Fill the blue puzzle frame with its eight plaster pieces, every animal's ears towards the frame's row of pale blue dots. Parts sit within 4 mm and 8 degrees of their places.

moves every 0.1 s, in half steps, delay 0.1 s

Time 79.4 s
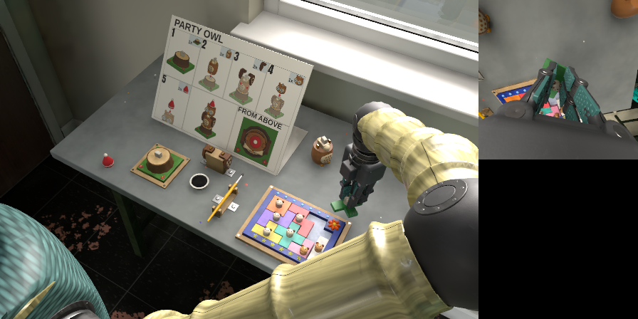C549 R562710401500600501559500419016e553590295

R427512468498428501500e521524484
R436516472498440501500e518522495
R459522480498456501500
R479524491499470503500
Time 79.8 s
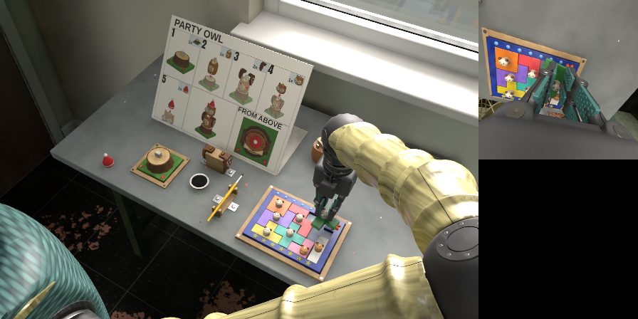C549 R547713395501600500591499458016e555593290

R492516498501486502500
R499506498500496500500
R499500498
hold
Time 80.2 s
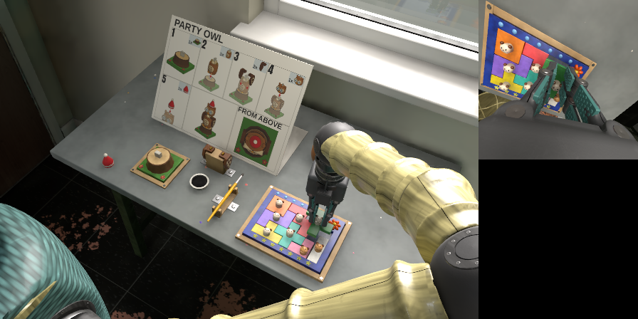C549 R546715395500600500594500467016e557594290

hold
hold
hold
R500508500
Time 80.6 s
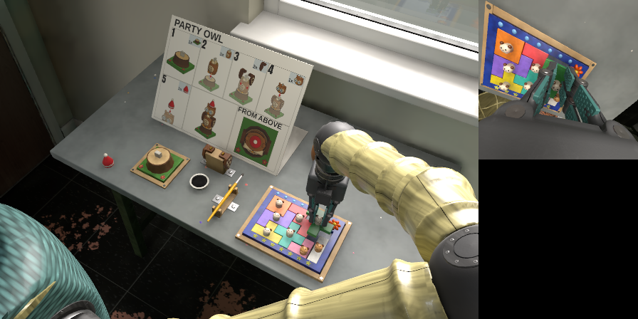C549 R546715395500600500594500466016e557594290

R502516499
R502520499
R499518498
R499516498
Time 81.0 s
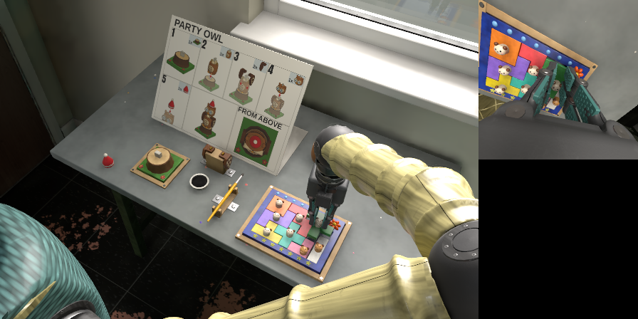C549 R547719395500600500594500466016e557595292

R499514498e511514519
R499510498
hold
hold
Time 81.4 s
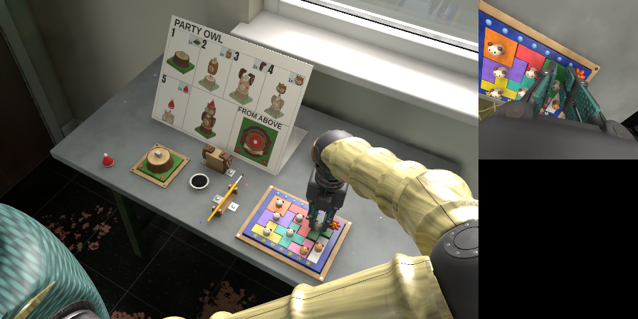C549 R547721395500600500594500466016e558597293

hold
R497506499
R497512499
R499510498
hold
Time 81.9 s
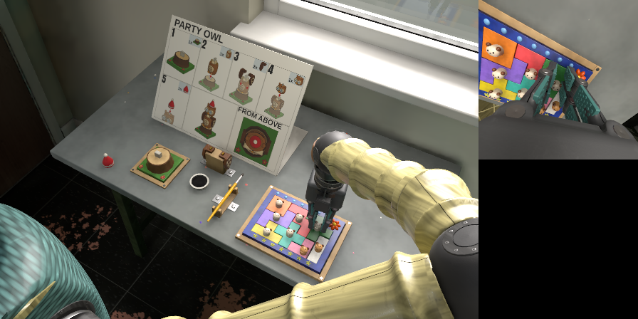C549 R547723395500600500594500466016e558597294

hold
hold
R497502499500500500511
hold
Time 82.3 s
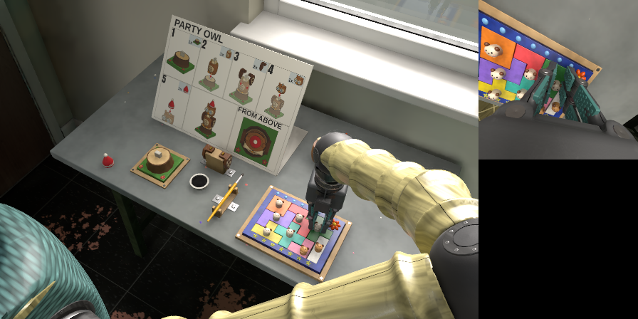C549 R547723395500600500594500466016e558597294

hold
hold
hold
hold
R499486498
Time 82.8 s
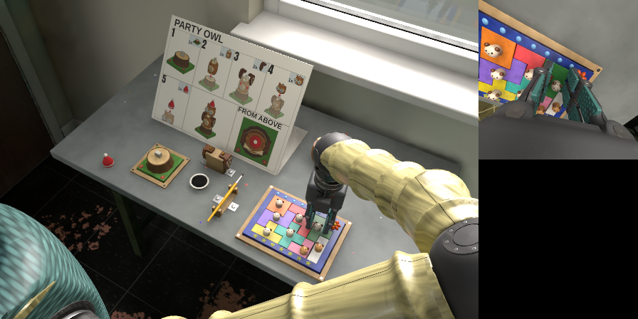C549 R547723395500600500594500466027e558597294

R499468498
R497446499e494492490
R496432497500500500540e491490484
R493416495500500500540e486482478
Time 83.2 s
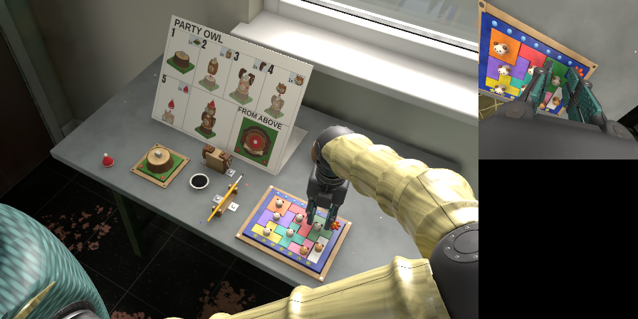C549 R547714395500600500594500466027e556594288

R486410492500500500540e483478478
R480418488499500498537e483480482
R476434486
R480454488
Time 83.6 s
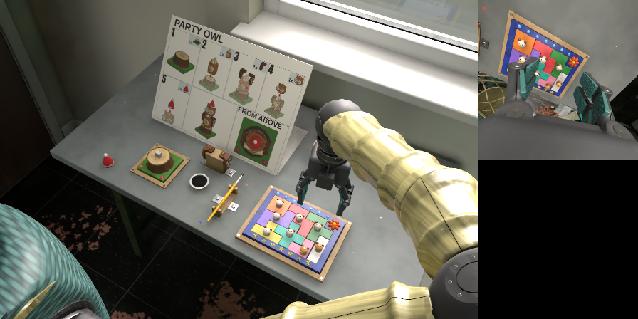C549 R544696393500600500594500466078e552589280

R486472492
R493488495
hold
hold
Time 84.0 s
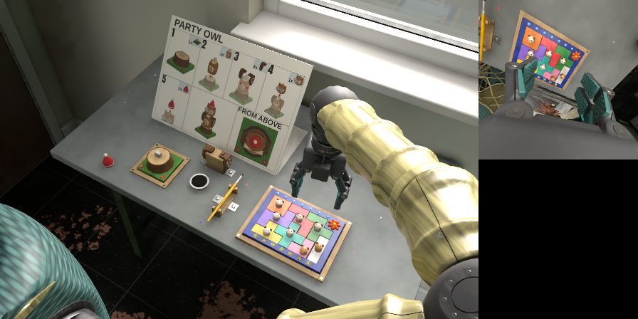C549 R541691391500600500594500466078e550588278

hold
hold
hold
hold
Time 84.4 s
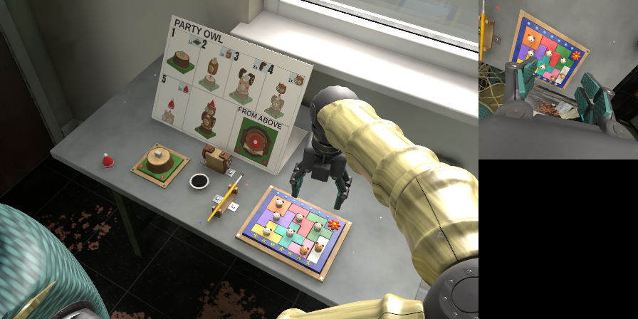C549 R541691391500600500594500466078e550588278

hold
hold
hold
hold
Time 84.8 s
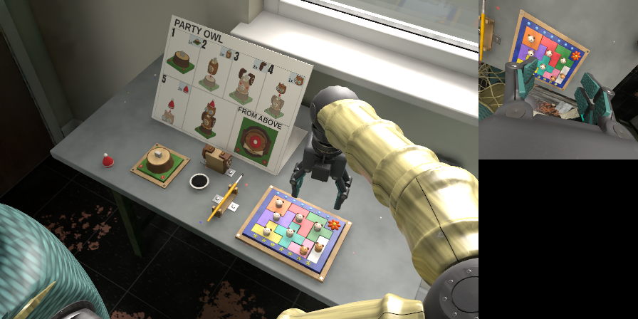C549 R541691391500600500594500466078e550588278

done
